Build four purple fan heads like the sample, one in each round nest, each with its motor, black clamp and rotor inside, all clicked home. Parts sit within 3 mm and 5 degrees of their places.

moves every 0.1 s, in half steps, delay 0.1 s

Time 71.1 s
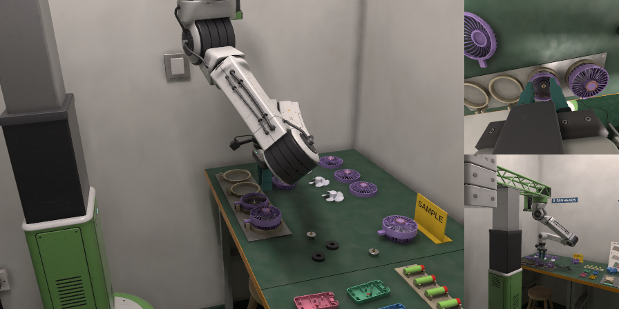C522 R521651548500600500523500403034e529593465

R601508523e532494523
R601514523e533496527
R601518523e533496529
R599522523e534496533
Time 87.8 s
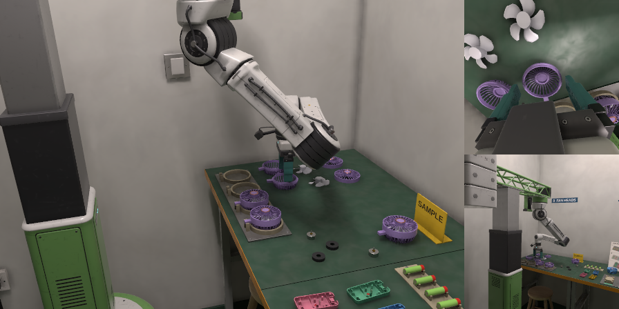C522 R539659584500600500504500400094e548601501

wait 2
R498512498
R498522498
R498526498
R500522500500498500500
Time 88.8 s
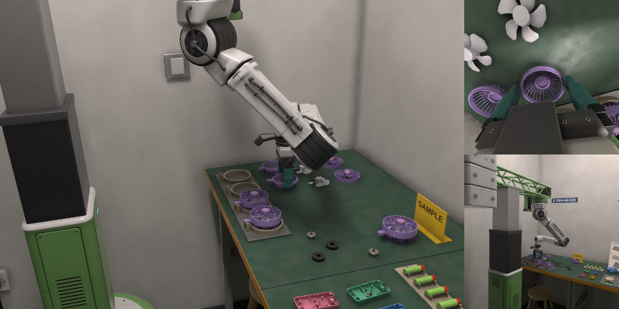C522 R538665584500600500505500400094e547602501

R500498500500500500490
hold
R500500500
hold
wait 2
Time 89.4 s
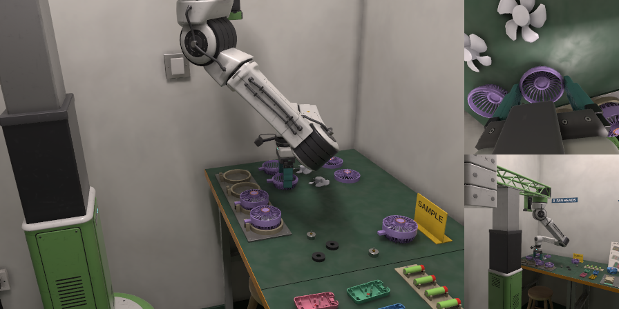C522 R538665584500600500505500400087e547602501

hold
R500500500500500500496
Re494506501
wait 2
R493484497500498500500
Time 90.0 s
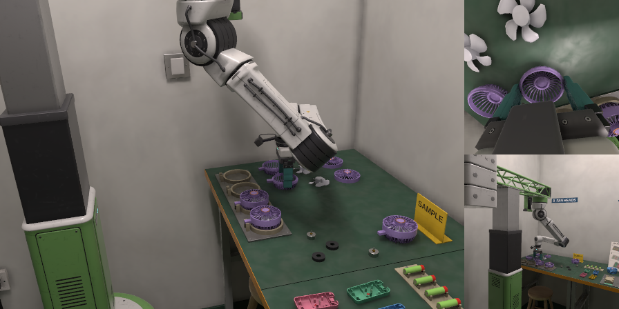C522 R538665584500600500505500400087e546603501

R485470495500496500500
R468462489500494500500
R449464485500492500500e499498494
R427470478500490500500
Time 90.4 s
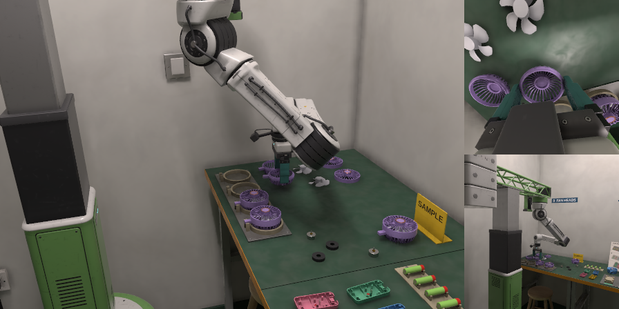C522 R532658582500600500509500400087e547602500

R414476474498488500500e513486504
R410486471498488500500e516486507
R412496471498488500500e502502510
R422504473500490500500e491514506
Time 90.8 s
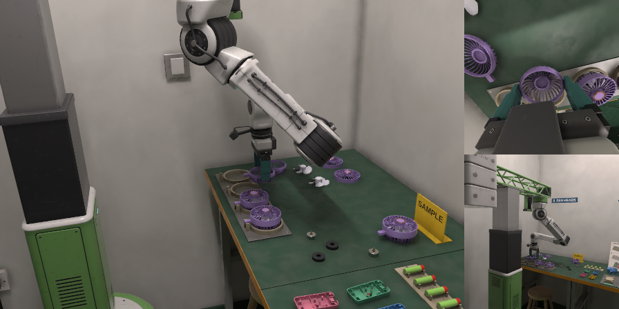C522 R514655576501600500518500402087e548600501

R438510480500490502500e502504512
R459514487e513492516
R479516494500496500500e515488516
R491510497500498500500
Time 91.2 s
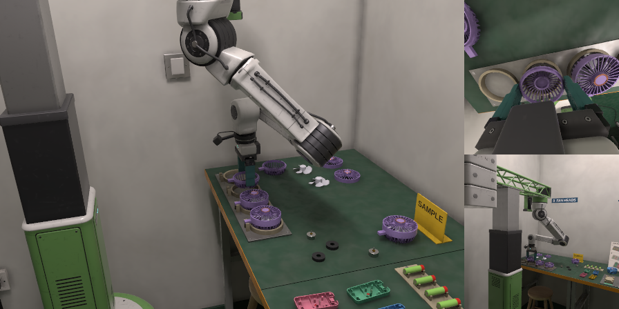C522 R504658573500600500523500403087e550600504

hold
R500500500
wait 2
R502510500
R502522502
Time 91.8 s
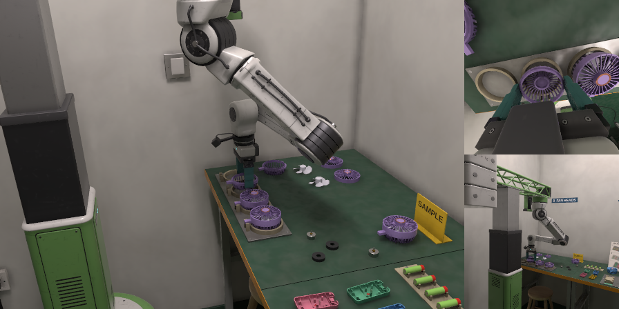C522 R504659573500600500523500403087e550600504

R502522502
R500516500
R500512500
R500510500
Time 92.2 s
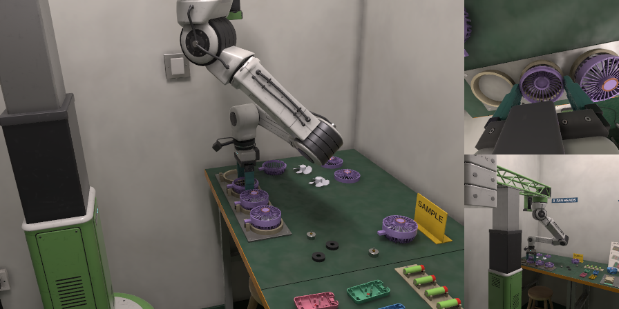C522 R505663573500600500523500403087e550600504

hold
hold
R498502500500500500510
R498500500
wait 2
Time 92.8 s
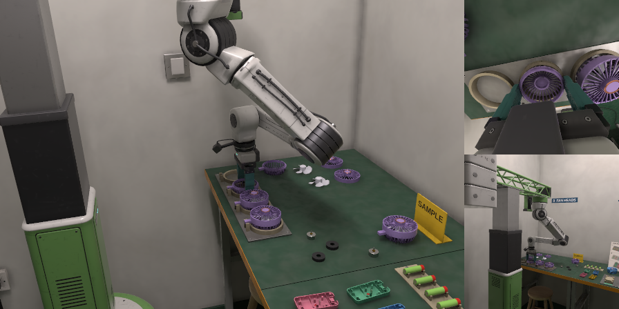C522 R505664573500600500523500403087e550600504

hold
hold
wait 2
R502480498
R503462495500500500460e503494495
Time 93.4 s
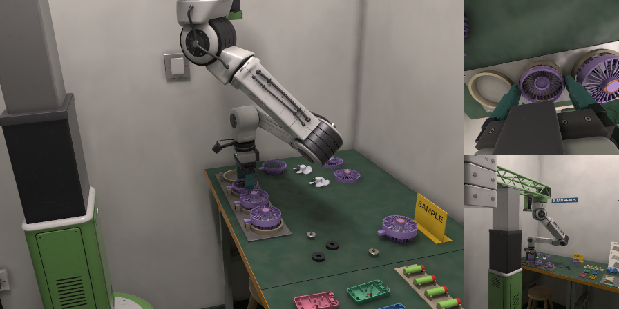C522 R504663573500600500523500403094e550600504

R511448482500500500460e509484482
R520442464500500500460e516468463
R536450441e519444432
R549466422500500500460e511424403
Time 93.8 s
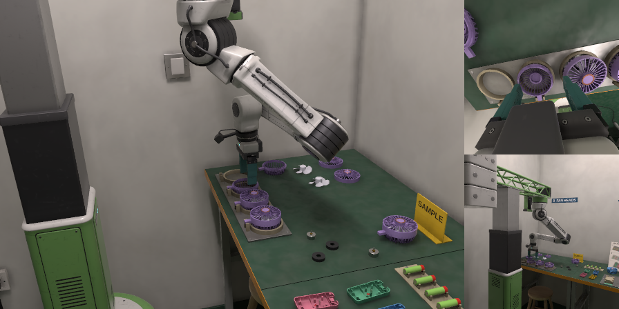C522 R508653568500600500523500403080e552596500

R555482409498500500461e500414386
R554494405e488408384
R557502407500500500500e476404388
R557508407e468402398
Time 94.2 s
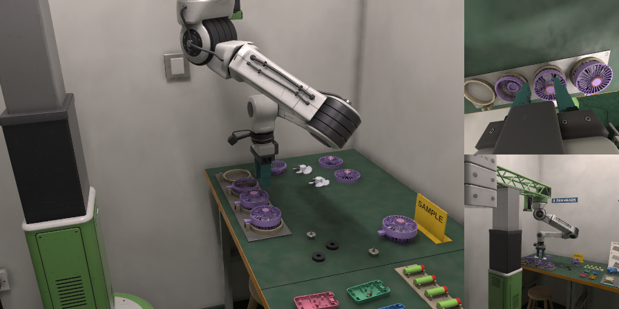C522 R519649549500600500523500403044e552579477

R557514407e460408410
R555518409e458414422
R557520409e456422437
R557522409e458428446
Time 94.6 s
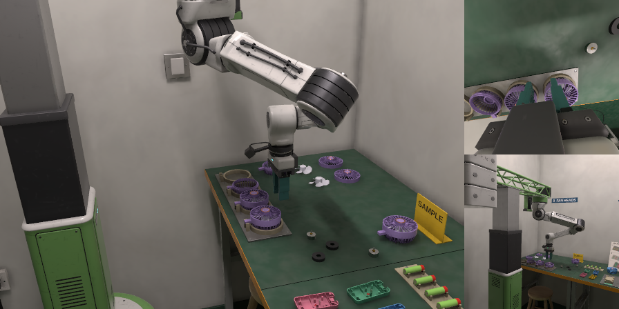C522 R532653528500600500523500403036e542556455

R555526409e463440460
R554528413e455464463
R546526425e449488464
R536524439e450504468
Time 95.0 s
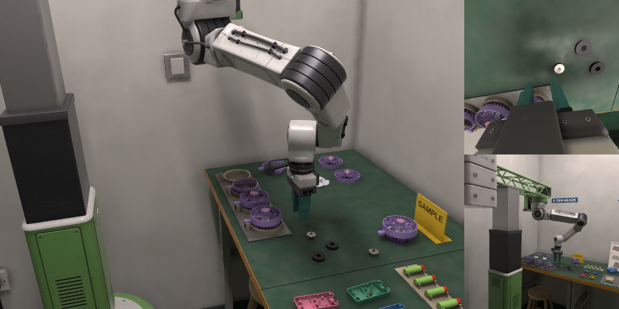C522 R542658511500600500523500403036e536547449

R525518459e460514479
R516514475e471516487
R506508489e487512496
Re496504499
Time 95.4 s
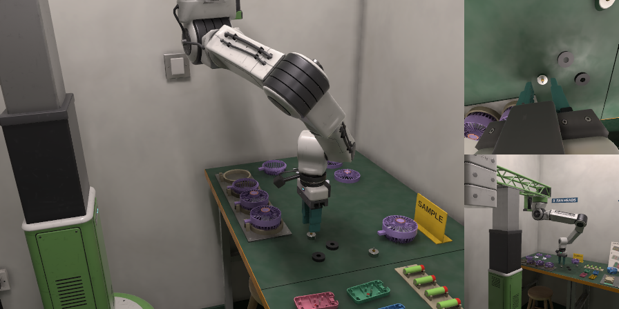C522 R547662503500600500523500403036e527549444

hold
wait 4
R500500502
hold
hold
